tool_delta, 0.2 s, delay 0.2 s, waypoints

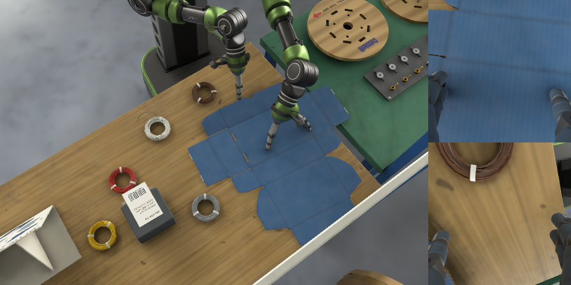R 64 1183 782, -5 99 10, -31 -12 94, 126, tips 0 -76 146, 12 74 147, -12 74 147. L 244 1198 560, 21 92 -33, -88 3 -48, 126, tips 0 76 146, 12 -74 147, -12 -75 146. Base. Camera 1217, 0 91 41, 100 0 0

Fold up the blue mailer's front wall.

R497481489500500499500t500501500i500500500m500500500 L489501515505498502492t500493503m500516505 B500499500
